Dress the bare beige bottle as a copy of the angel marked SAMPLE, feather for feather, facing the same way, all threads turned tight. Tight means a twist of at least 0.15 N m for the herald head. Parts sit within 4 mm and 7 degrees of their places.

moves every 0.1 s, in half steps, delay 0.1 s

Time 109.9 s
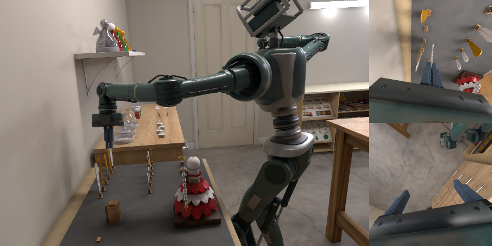C515 R616538646499600501436500423110e687487621 L428576480502595470600501509001e487521456

L588486440521500500500
L587488435521500500500
Re499500499 L584490432520500498500e599486416
L579492429520500498500
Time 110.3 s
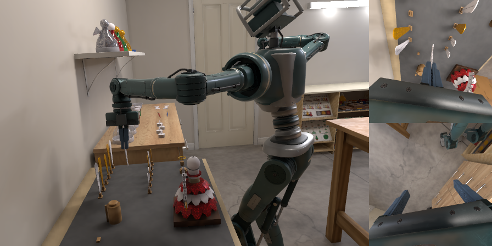C515 R616538646500600501436500423110e687487621 L446572467500599483600501508001e504516434

L578496428521502500500
L574496423520502501500
L572498422518500500500e608498459
L568498417518500500500e606506469
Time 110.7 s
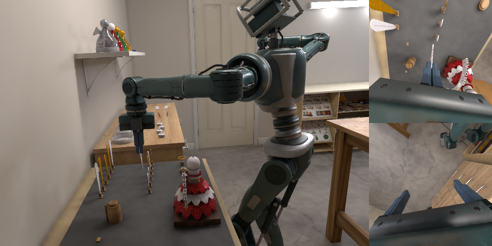C515 R616538646499600501436500423110e687487621 L462571451500600498600500507001e527514420

L563500417520502501500e595510480
L559500412520502501500e588508488
L554502411518502500500e577514493
L549502408518500500500
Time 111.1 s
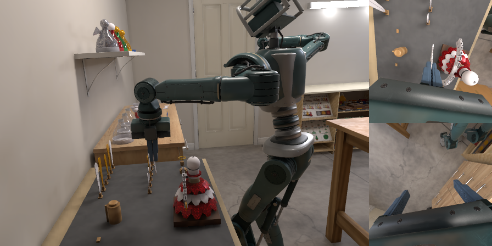C515 R616538646499600501436500423110e687487621 L476571433499599512600500506001e548516415

L543504405518500500500
L539506403517502501500
L538508401518502502500e514518501
L535510401520502501500e499520501
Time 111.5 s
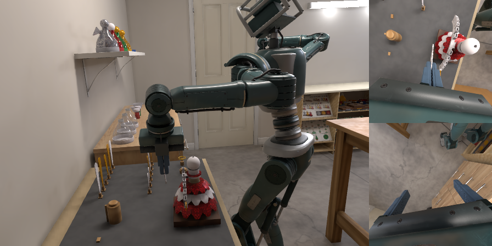C515 R616538646499600501436500423110e687487621 L485572413499596526600500505001e559518415

L536512406518500500500e483512499
L549516426517500501500e497510500
L561518451514502501500e515514502
L542510475508502500500
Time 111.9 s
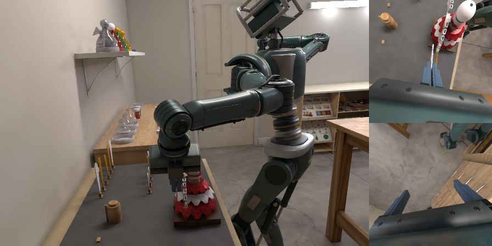C515 R616538646499600501436500423110e687488621 L494575396497592540600500505001e558522415

L515504492
hold
hold
L500500500
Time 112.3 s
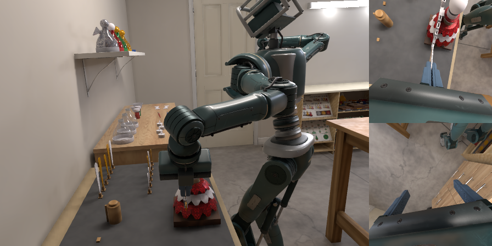C515 R616538646500600501436500423110e687488621 L498576394498591542600500505001e560523415

L500504503
L500506506501500499500
L498508507
L497508508
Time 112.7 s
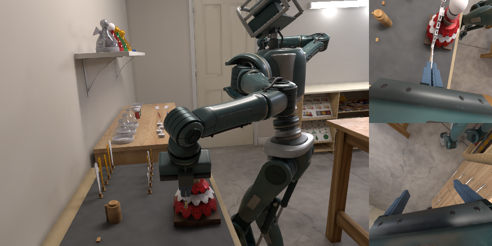C515 R616538646500600501436500423110e687488621 L498576394498590543600500505001e560523415

L500508508
L500508508
L498508510
L500508508
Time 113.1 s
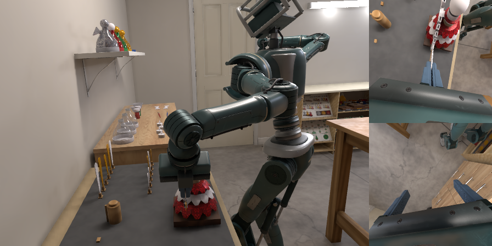C515 R616538646499600501436500423110e687488621 L498578396498590543600500504001e560524416

L500508508
L500508508
hold
L500500500
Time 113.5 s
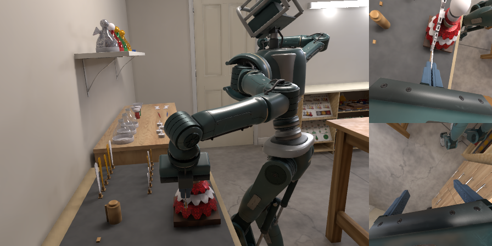C515 R616538646499600501436500423110e687488621 L498579398498590543600500505001e561525416

hold
hold
hold
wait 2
L499500499500500500513
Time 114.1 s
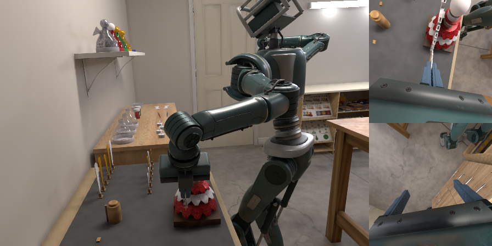C515 R616538646499600501436500423110e687488621 L498579398498590543600500504001e561525416

hold
hold
hold
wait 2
L500478492
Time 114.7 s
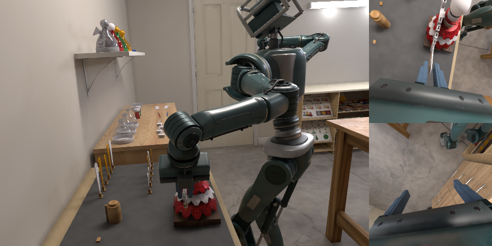C515 R616538646499600501436500423110e687488621 L498579397498590543600500504014e561525416

L496458487500498500506
L474452510492498500500
L447458542485500498500
L430468566482500498500
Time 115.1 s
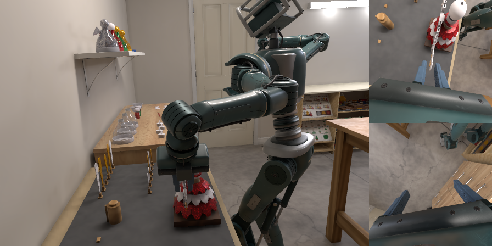C515 R616538646499600501436500423110e687488621 L496572397498591541600500506020e560521415

L427478571480498499500e472486498
L427486574482498500500e462490499
L428490575482500500500e456486502
L428494575482500500500e446488503
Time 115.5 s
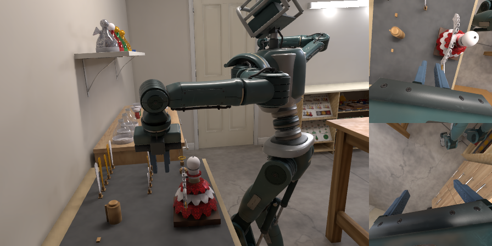C515 R616538646500600501436500423110e687487621 L480567411499596527600499506020e554517415

L428496575480498499500e439490507
L428500575483498499500e427486512
L429504577483498499500e418492517
L428504575480500499500e418498523
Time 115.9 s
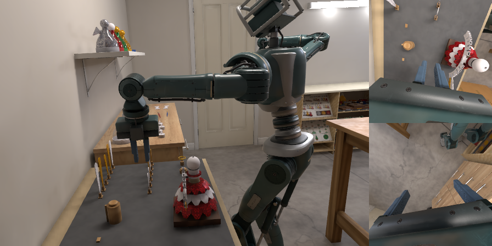C515 R616538646500600501436500423110e687487621 L465567427500599513600499507020e540514417

L428506575480500499500e413498529
L428510575480498499500e407506538
L429512574482498500500
L429514574482500500500
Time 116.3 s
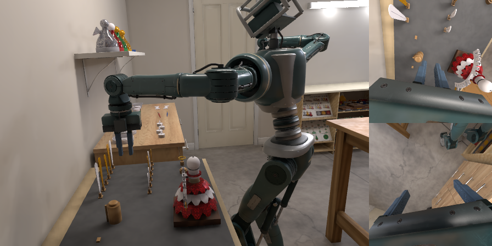C515 R616538646499600501436500423110e687488621 L450568444501600499600499508020e521514423

L429516574480500499500
L428520575480498499500
L429524574480498499500
L432528571482500500500
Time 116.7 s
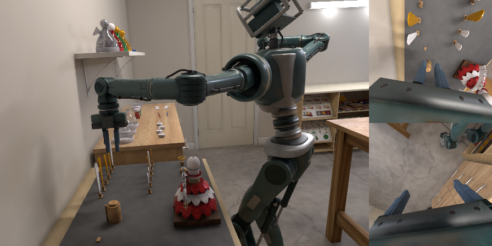C515 R616538646499600501436500423110e687488621 L435572459502599485600499509020e502518436

L433532569482500500500
L439538560482500500500
L448542550482500500500
L467528527
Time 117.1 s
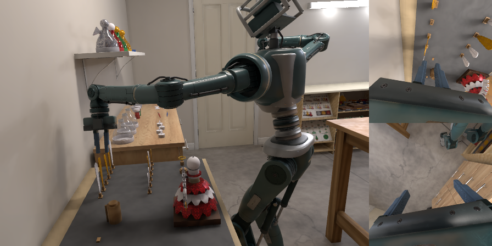C515 R616538646499600501436500423110e687488621 L421579474503596472600499510020e486523457

hold
hold
hold
hold
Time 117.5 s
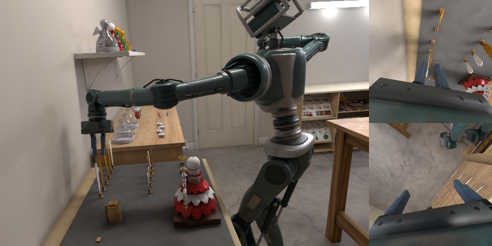C515 R616538646499600501436500423110e687488621 L417582478503594467600500510020e483525464

hold
L500516494
L501532489
L501540486
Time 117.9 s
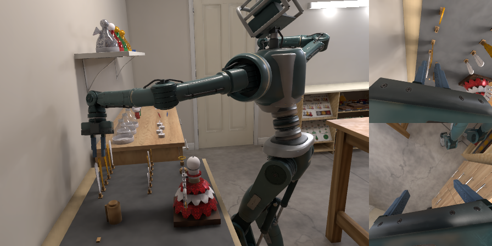C515 R616538646499600501436500423110e687488621 L417584477503594467600500509020e483525464

L501536489
L502524493
hold
L500500500
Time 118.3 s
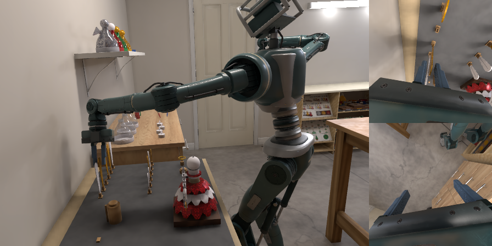C515 R616538646499600501436500423110e687488621 L417591475503594467600500509020e484528463

L499498501500500500480
hold
L500500500
hold
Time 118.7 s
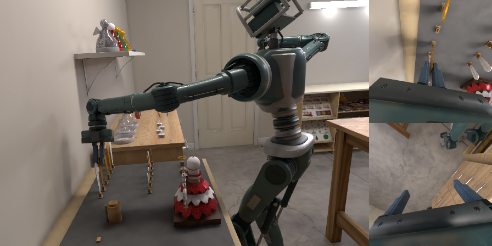C515 R616538646499600501436500423110e687488621 L417590475503594467600500509004e484528464

hold
hold
L500480500
L500460500
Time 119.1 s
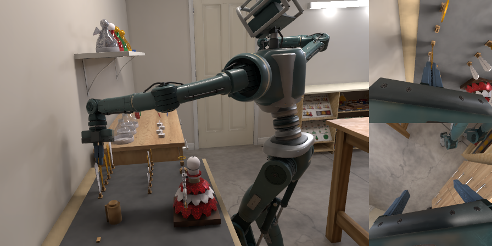C515 R616538646499600501436500423110e687488621 L417590475503594467600500509001e484528464

L499442499
L504438496
L536448484506500500500
L571462468514500501500
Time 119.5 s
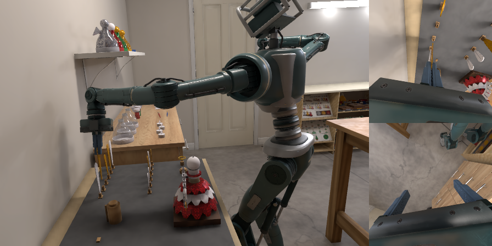C515 R616538646500600501436500423110e687488621 L418578474503595468600500509001e484524462

L589474455517500501500
L592480450518500500500
L591486448518502500500
L589488447518502500500
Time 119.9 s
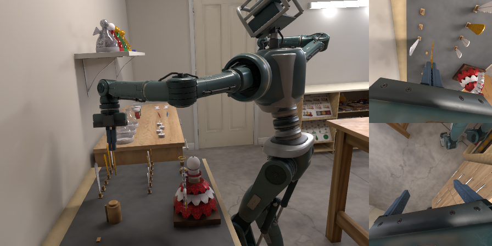C515 R616538646500600501436500423110e687488621 L436573465501598479600501509001e498519440

L587488444518500500500e596478427
L584488441518500500500e600486437
L580488436518502500500e601490447
L579488432517502498500e601486457
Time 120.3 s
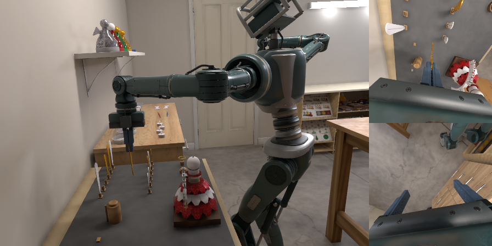C515 R616538646500600501436500423110e687488621 L454570453500600492600501508001e518514424

L575490430516500499500e601494466
L572490427517500501500
L568490423517502501500
L562490420517502501500
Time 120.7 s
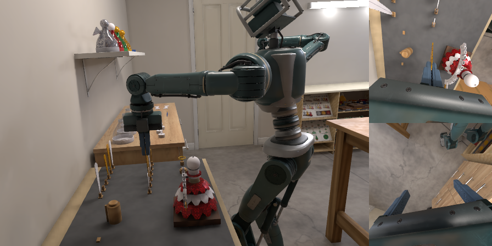C515 R616538646500600501436500423110e687487621 L470567438499600505600500507001e540513417

L556488415518500500500e573512494
L552490411518500500500e557518497
Re500502500 L547492409516502499500e541512501
L542494409516502499500e525506501
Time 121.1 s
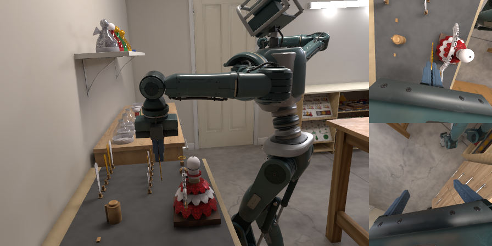C515 R616538646500600501436500423110e687487621 L481565419499598518600500506001e556514415

L538494404516502499500e508508500
L539496409517502501500
L552504429515502502500
L562510452514500501500
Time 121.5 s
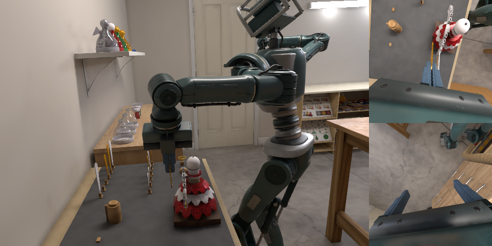C515 R616538646499600501436500423110e687487621 L490564400498595530600500505001e559516415

L544508477
L516504494
hold
hold
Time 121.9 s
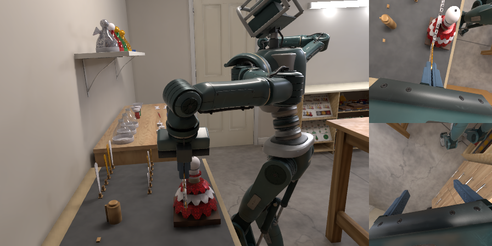C515 R616538646499600501436500423110e687487621 L497565396498594535600500505001e563517416

L500500500
L500504500501502499500
L500508503
L500508506501500499500
L501508507
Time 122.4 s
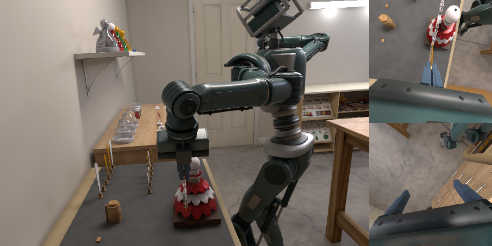C515 R616538646500600501436500423110e687487621 L497566396499593535600500504001e563517415

L500508508
L498508507
L498510507
L498508507
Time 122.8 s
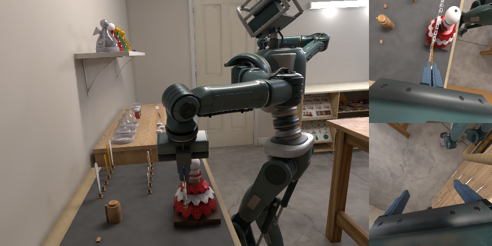C515 R616538646499600501436500423110e687487621 L498568398499593536600499504001e563518416

L500508506
L500508506
hold
L500500500
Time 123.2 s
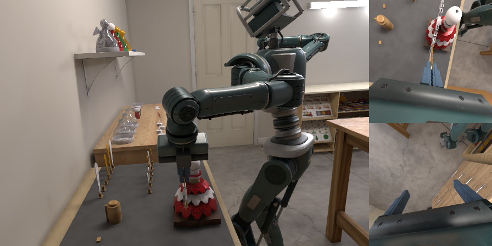C515 R616538646499600501436500423110e687487621 L497569399499593536600499504001e564519416

hold
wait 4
L500500500500500500513
hold
hold
